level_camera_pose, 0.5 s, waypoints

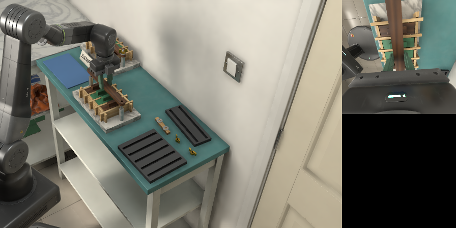R -183 1112 1409, 0 100 0, 80 1 60, 27. Base. Camera 1234, 5 66 75, 100 -7 0
R454778602500600500580501560027 B500500500

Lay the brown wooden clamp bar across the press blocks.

R454784602500600500580500560016
